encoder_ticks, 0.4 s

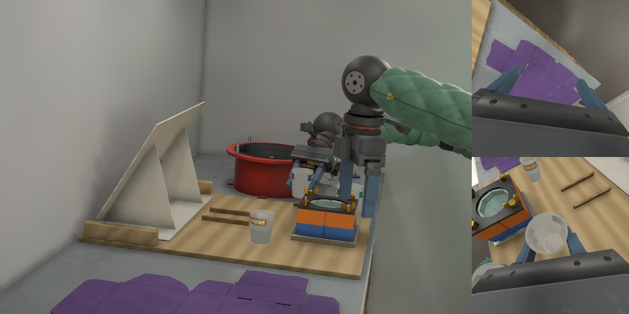R joints 115 85 -110 111 -63 49 -32, 727 -471 90, 49 58 -65, 76 -64 0, 52. L joints 111 39 -91 89 106 -102 51, 824 196 233, 0 0 -100, 0 100 0, 110. Torso joints 459. Base. Camera 1300 1447 576, -20 -96 -21, -98 19 7
3357,3010,801,3313,1336,2609,1688,52,3316,2494,1011,3058,3257,883,2631,110,459,0,0,2048

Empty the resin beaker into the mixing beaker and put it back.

3310,3012,792,3316,1332,2563,1656,47,3315,2494,1011,3058,3257,883,2631,110,459,0,0,2048
